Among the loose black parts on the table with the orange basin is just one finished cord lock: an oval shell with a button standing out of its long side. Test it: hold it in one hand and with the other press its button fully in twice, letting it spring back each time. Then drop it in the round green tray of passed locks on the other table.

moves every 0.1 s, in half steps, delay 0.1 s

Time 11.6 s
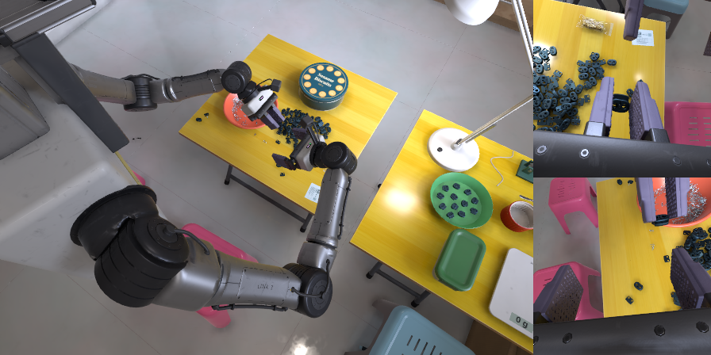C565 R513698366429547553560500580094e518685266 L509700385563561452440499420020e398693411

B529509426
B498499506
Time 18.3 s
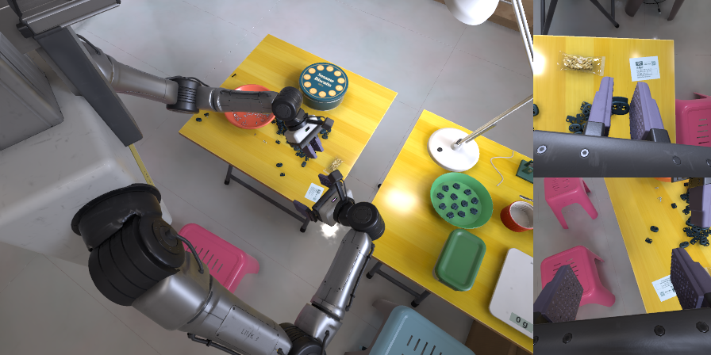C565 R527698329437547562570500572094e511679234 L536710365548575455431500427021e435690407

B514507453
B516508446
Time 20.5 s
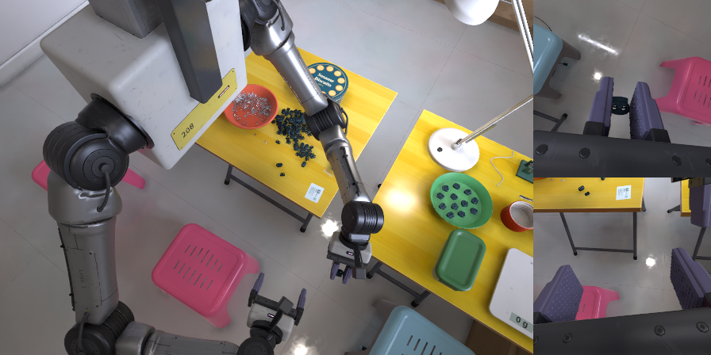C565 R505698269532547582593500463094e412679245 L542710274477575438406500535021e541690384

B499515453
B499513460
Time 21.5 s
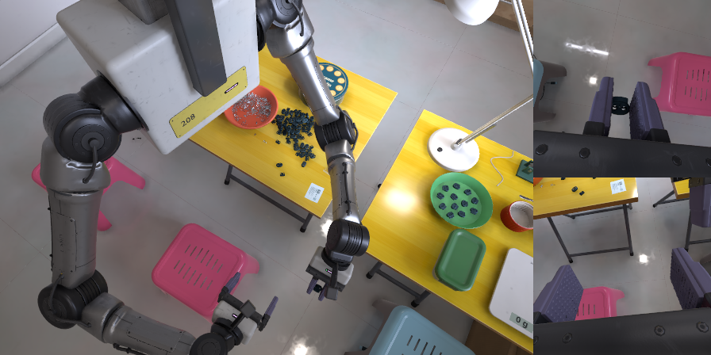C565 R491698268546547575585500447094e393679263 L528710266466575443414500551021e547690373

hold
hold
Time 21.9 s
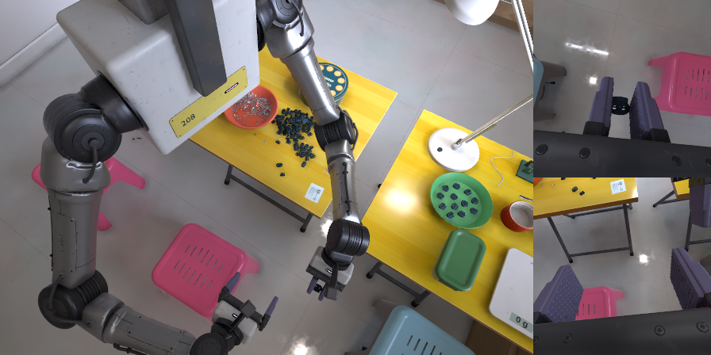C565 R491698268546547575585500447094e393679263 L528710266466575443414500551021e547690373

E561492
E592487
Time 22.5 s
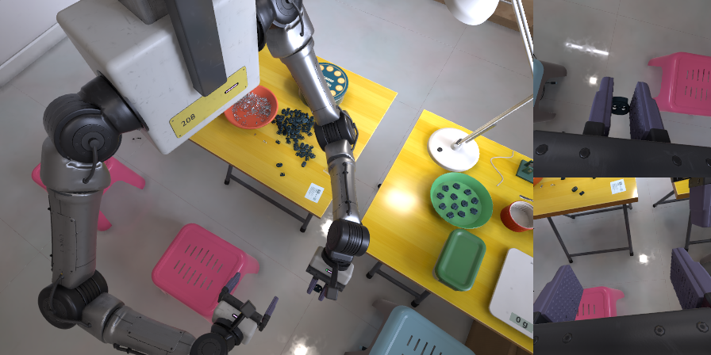C565 R491698268546547575585500447094e393679263 L528710266466575443414500551021e547690373

E664477
E655479
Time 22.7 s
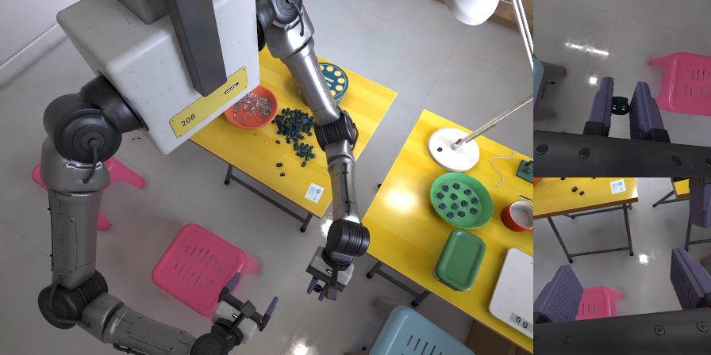C565 R491698268546547575585500447094e393679263 L528710266466575443414500551021e547690373

E637481
E612485
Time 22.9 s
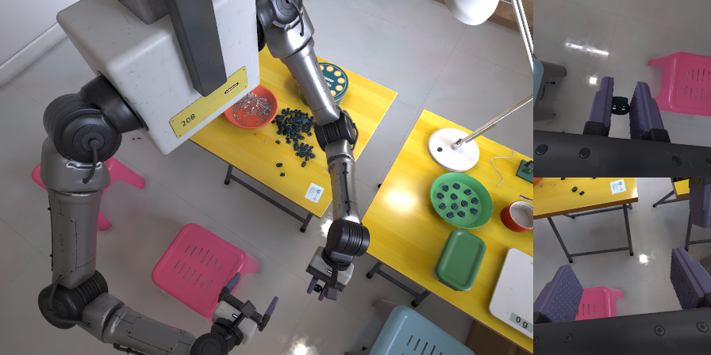C565 R491698268546547575585500447094e393679263 L528710266466575443414500551021e547690373

E582489
E549493
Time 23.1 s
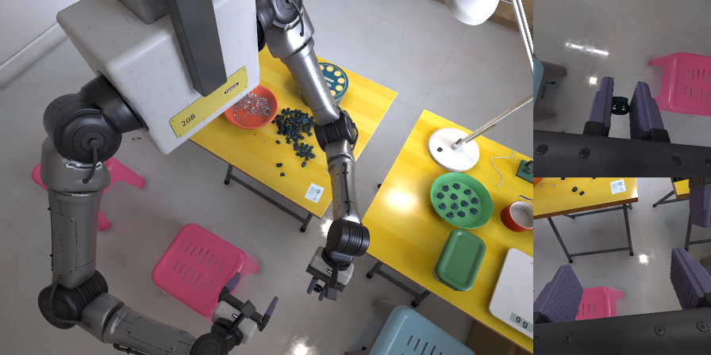C565 R491698268546547575585500447094e393679263 L528710266466575443414500551021e547690373

hold
hold
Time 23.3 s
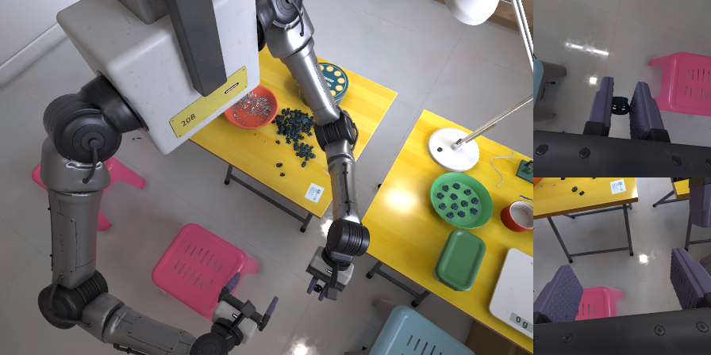C565 R491698268546547575585500447094e393679263 L528710266466575443414500551021e547690373

hold
hold
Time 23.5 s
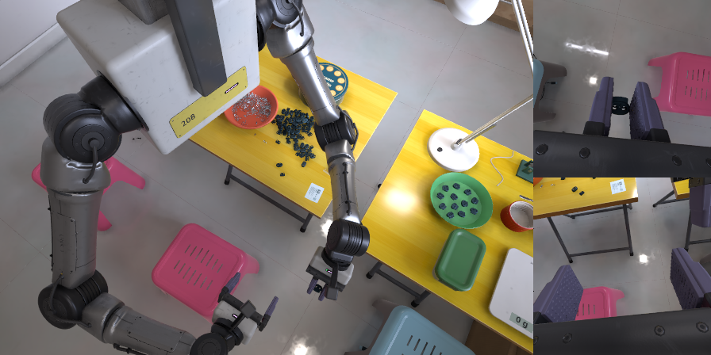C565 R491698268546547575585500447094e393679263 L528710266466575443414500551021e547690373

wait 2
L518502512500494500500
L539504525500486500500
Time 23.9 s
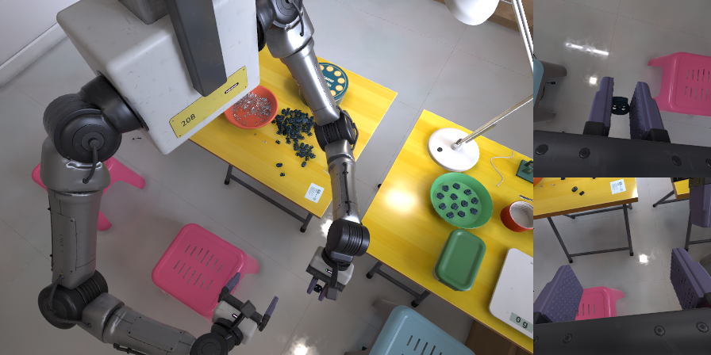C565 R491698268546547575585500447094e393679263 L528710266466575443414500551021e547690373

L565508543500478500500
L581510554500472500500
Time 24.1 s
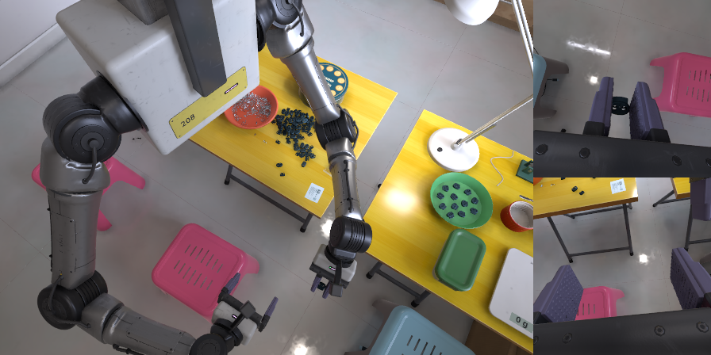C565 R491698267546547575585500447094e393679263 L532711268469575442412500547021e548691376

L589508560500468500500e495524566
L589508560500468500500e465536557
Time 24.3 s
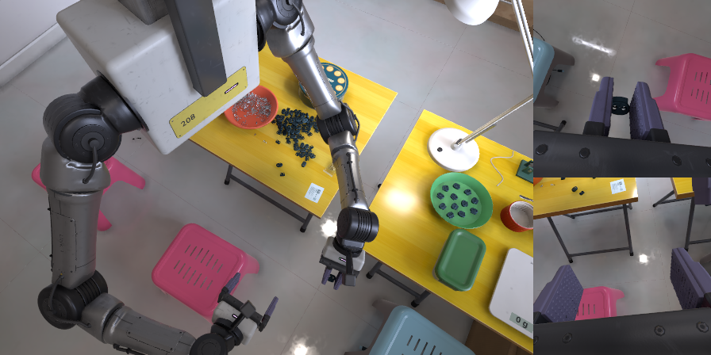C565 R491698268546547575585500447094e393679263 L540712274475575439408500538021e550693383

L587510558500468500500e449538545
L587512556500468500500e451532537
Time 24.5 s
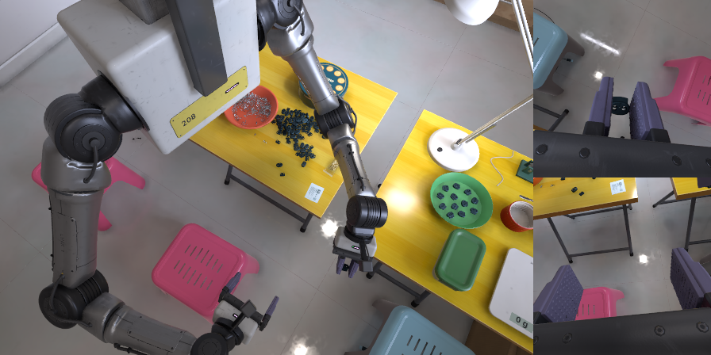C565 R491698268546547575585500447094e393679263 L550712281482575436404500527021e547696389

L589512558500468498500e459524533
L591510560500468498500e461522525
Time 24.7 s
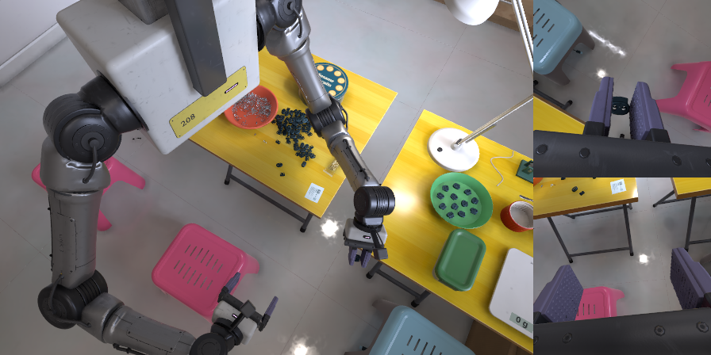C565 R491698268546547575585500447094e393679263 L559713287489575434401500516021e542700393

L591510560500468500500e470516521
L589510558500468500500e470514513
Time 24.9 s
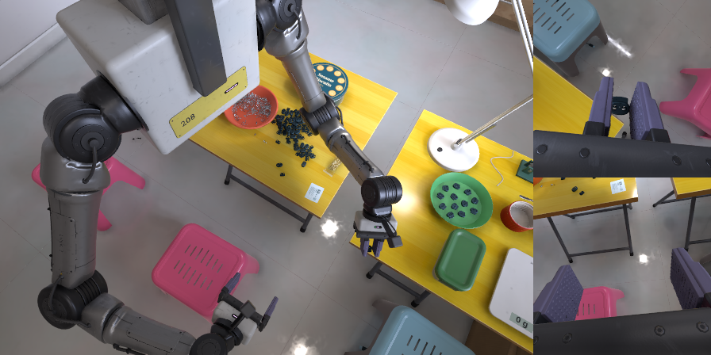C565 R491698268546547575585500447094e393679263 L569714293498575434400500504021e538702396

L589510560500468500500e480508512
L587510560500468500500e482506506
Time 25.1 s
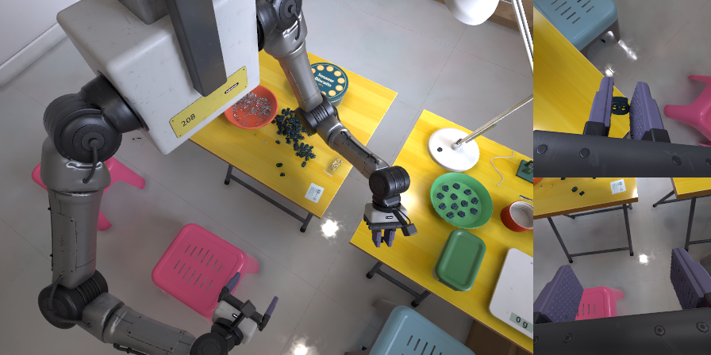C565 R491698268546547575585500447094e393679263 L578715300505575434400500493021e535703398

L591510560500468498500e486504500
L589510560500468498500e492504498
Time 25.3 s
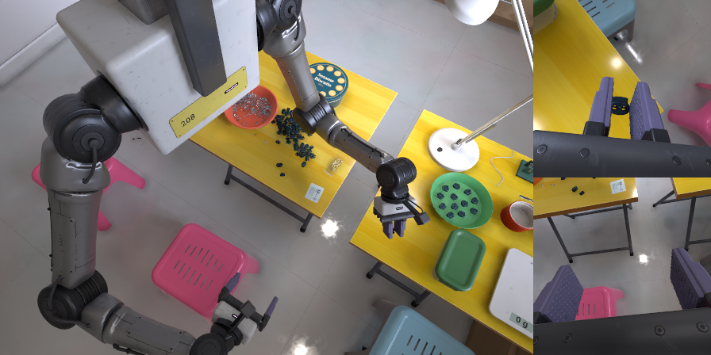C565 R491698268546547575585500447094e393679263 L588716306512575434402500481021e534704399

L589510560500468500500e492502488
L589510560500468500500e498498488
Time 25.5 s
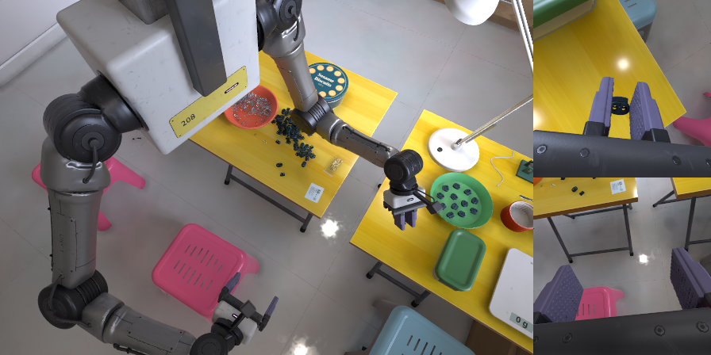C565 R491698268546547575585500447094e393679263 L597718313520574436405500470021e533704399

L589510560500468500500e508496492
L591508562500468500500e508496482
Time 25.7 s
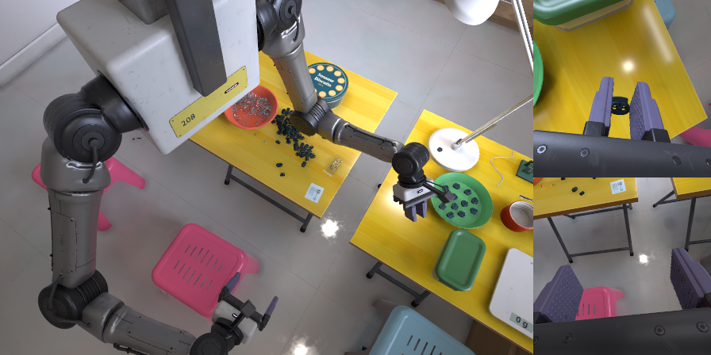C565 R491698268546547575585500447094e393679263 L607719319527574439409500459021e532704397

L589508562500468500500e514494480
L587508560500468498500e515490474
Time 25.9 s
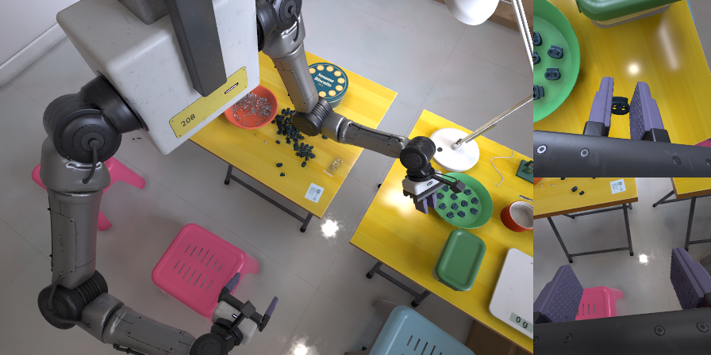C565 R491698268546547575585500447094e393679263 L616720326534574442414500449021e534703396

L589510562500468498500e519486472
L585510558500470500500e528484477
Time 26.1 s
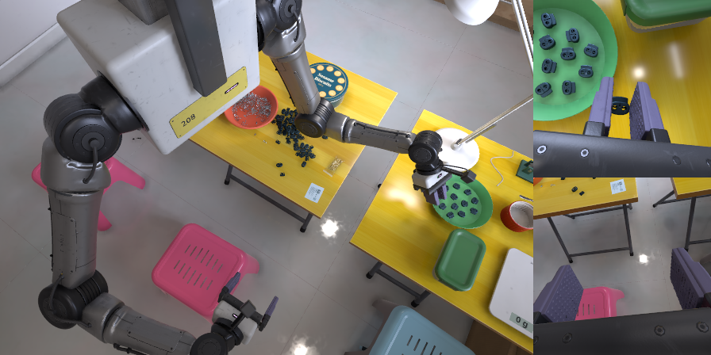C565 R491698268546547575585500447094e393679263 L626720333541574447421500439021e535703394

L571508549500474500500e526484477
L553504537502480500500e517488474
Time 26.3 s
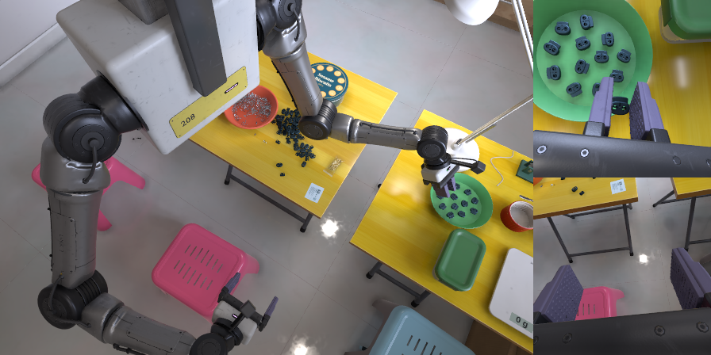C565 R491698268546547575585500447094e393679263 L635722339546574451428499431021e538701391

L526502517e508492478
hold
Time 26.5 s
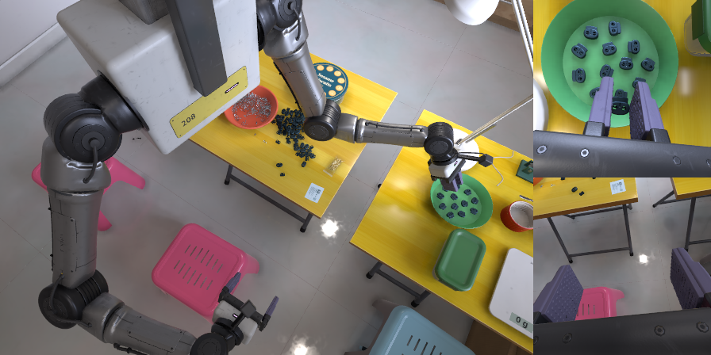C565 R491698268546547575585500447094e393679263 L641722343550574455433500426021e540699389

L498500498
hold
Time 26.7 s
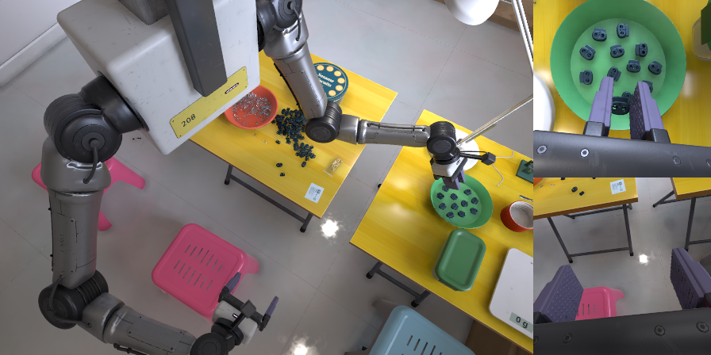C565 R491698268546547575585500447094e393679263 L642722344550574456434500425021e541699387

L504502500
L524512493
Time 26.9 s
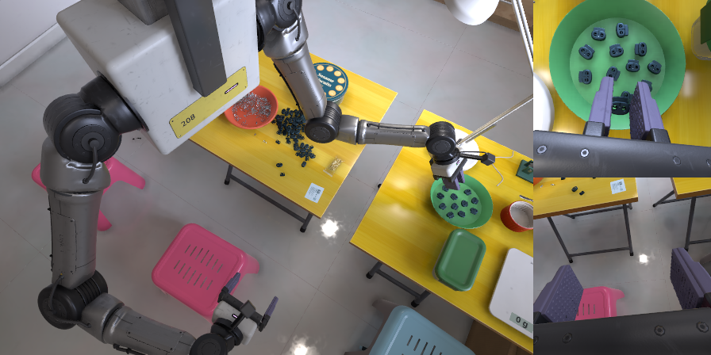C565 R491698268546547575585500447094e393679263 L642722344550574456434500425021e541699387

L546524489
L560528485
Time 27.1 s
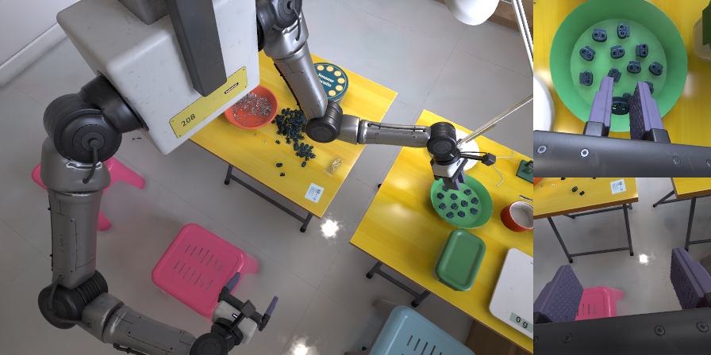C565 R491698268546547575585500447094e393679263 L643724344550575456434500425021e543698387

L558528487
L544528489
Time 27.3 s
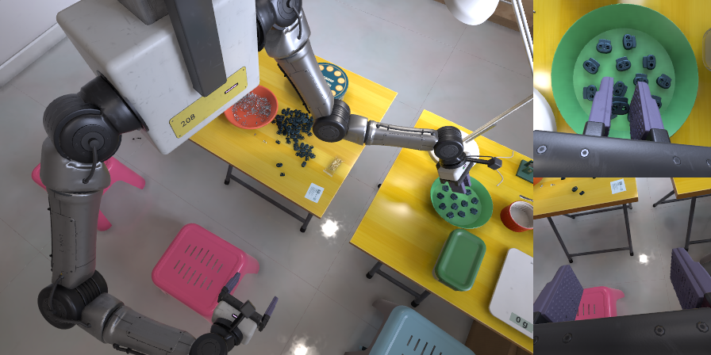C565 R491698268546547575585500447094e393679263 L650727342550575456434500425021e548695386

L528530491
L514530494
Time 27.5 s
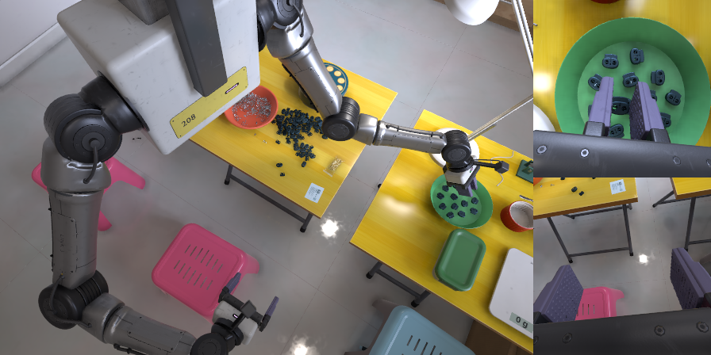C565 R491698268546547575585500447094e393679263 L655730341550575456434500425021e553691385

L506526496
L504514496
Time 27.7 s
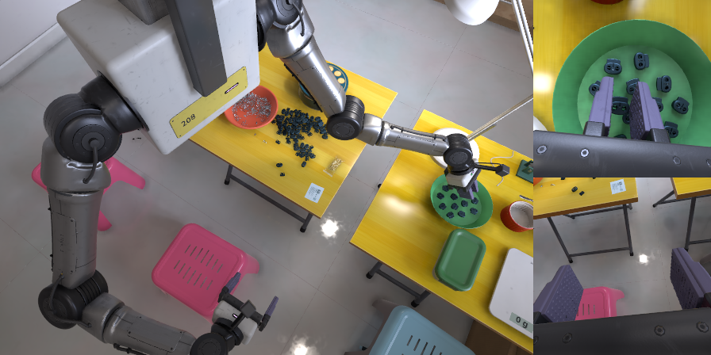C565 R491698268546547575585500447094e393679263 L656733340550575456434500425021e556689384

hold
L500500500
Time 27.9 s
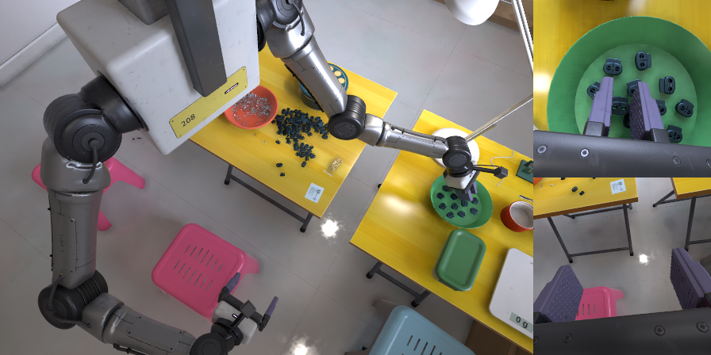C565 R491698268546547575585500447094e393679263 L657735339550574456434500425021e556689384

hold
hold
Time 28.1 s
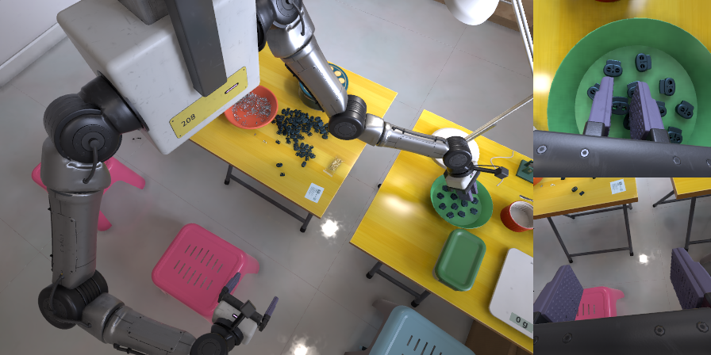C565 R491698268546547575585500447094e393679263 L657735339550574456434500425021e556689384

hold
L500500500500500500519
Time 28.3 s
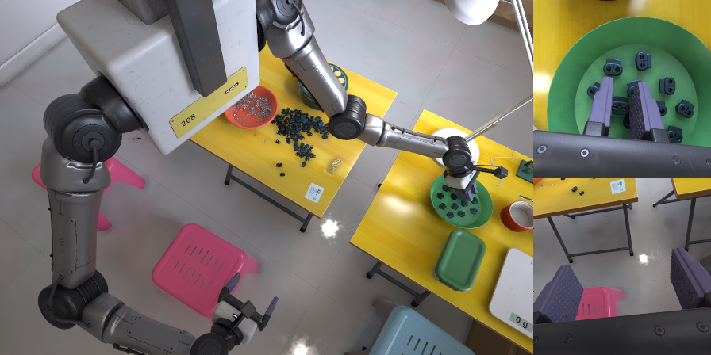C565 R491698268546547575585500447094e393679263 L657735340550574456434500425021e556689384

hold
hold
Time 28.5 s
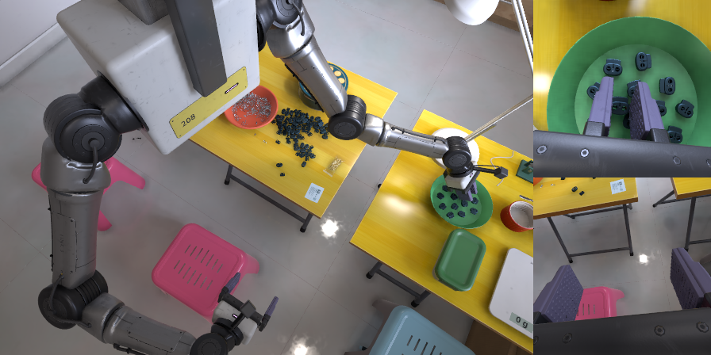C565 R491698268546547575585500447094e393679263 L657735340550574456434500425021e556689384

hold
hold
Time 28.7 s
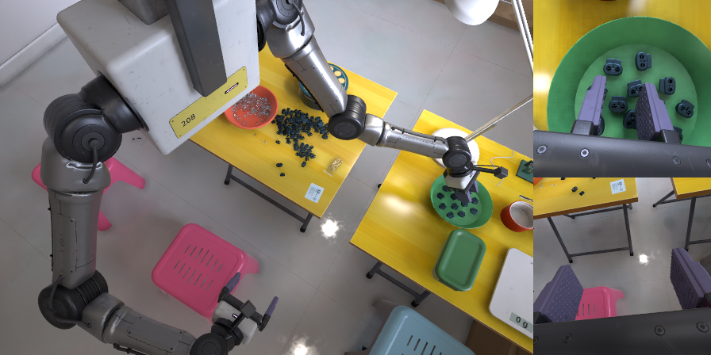C565 R491698268546547575585500447094e393679263 L657735340550574456434500425039e556689384

hold
L500494500
L502484498
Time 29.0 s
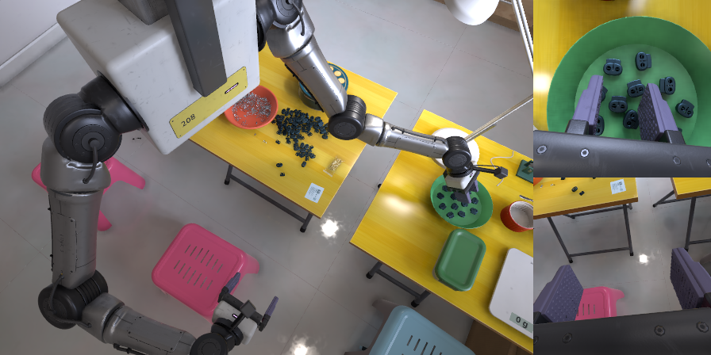C565 R491698268546547575585500447094e393679263 L657735340550574456434500425040e556689384

L500470500500498500500
L498456500
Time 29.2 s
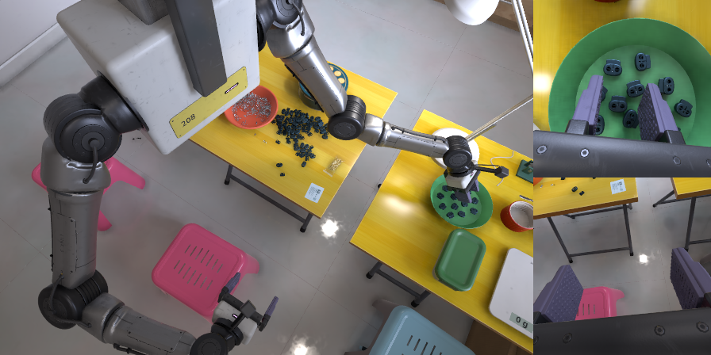C565 R491698268546547575585500447094e393679263 L657733339550574456434500425040e556689384

L490448508500500500530
L480438518e480518514
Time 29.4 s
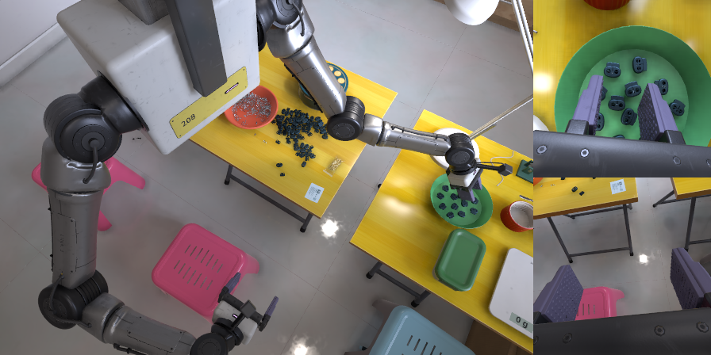C565 R491698268546547575585500447094e393679263 L657729340550575456435500424040e555690383

L471434529e472524521
L463434535e470524521
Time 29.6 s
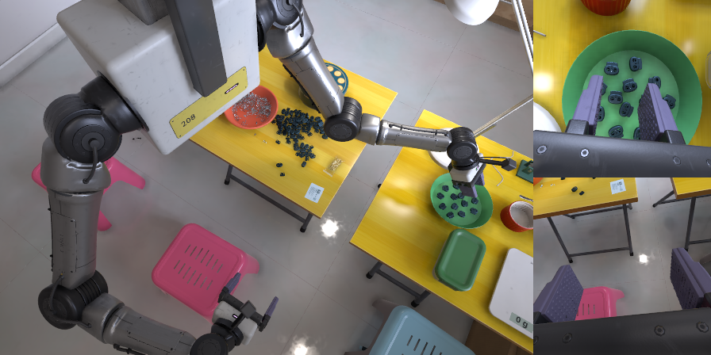C565 R491698268546547575585500447094e393679263 L655722341550574456434500424043e553691384

L463442531e472520519
L470454523
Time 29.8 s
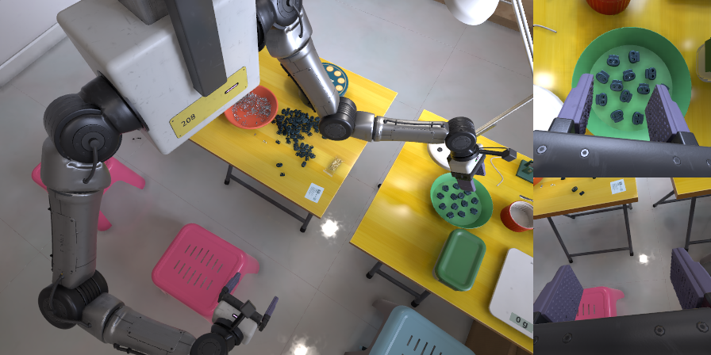C565 R491698268546547575585500447094e393679263 L651715345551574456434500424061e550694386

L482472514
hold
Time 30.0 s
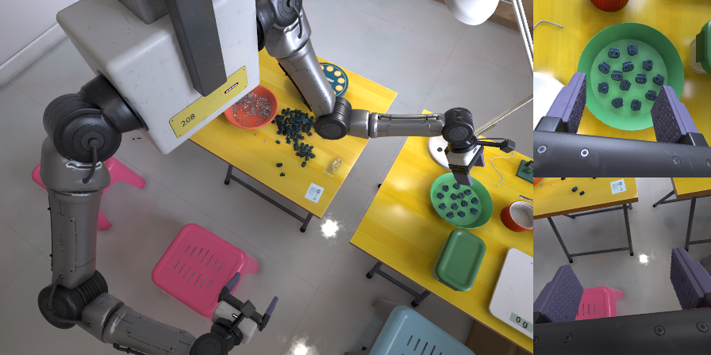C565 R491698268546547575585500447094e393679263 L647710348551574456435500424070e548696388

hold
L500500500
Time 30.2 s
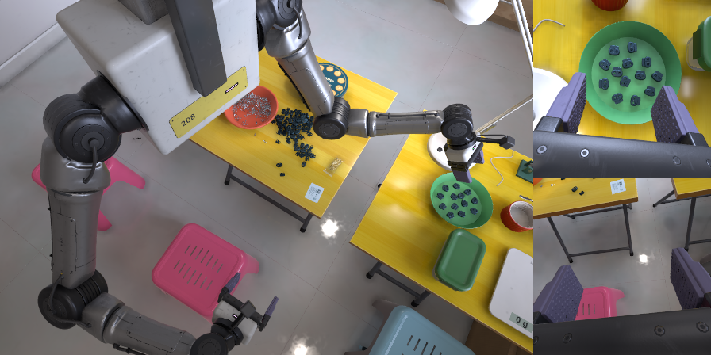C565 R491698268546547575585500447094e393679263 L647709348550574456434500424070e547696388

hold
hold
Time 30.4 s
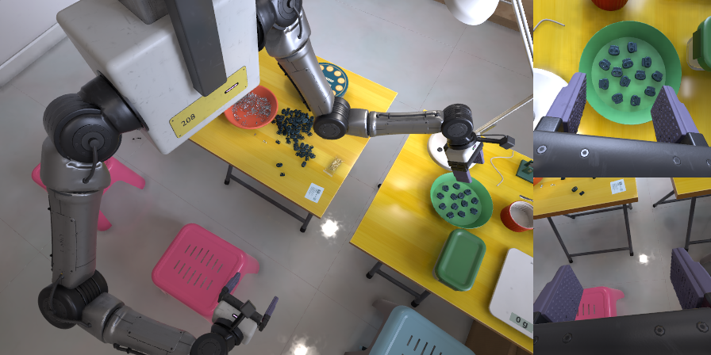C565 R491698268546547575585500447094e393679263 L647709348550574456434500425070e547696388

hold
hold
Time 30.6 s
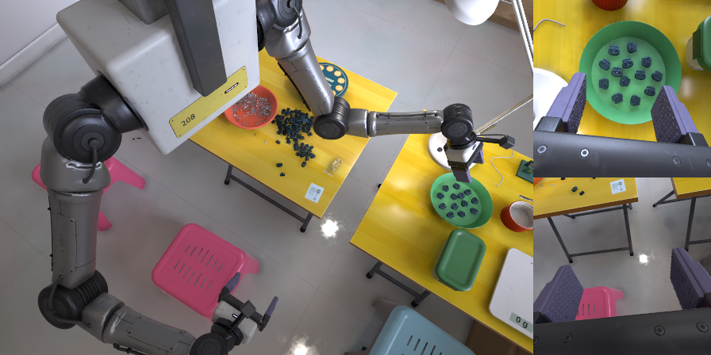C565 R491698268546547575585500447094e393679263 L647709349550574456434500425070e547696388

hold
hold
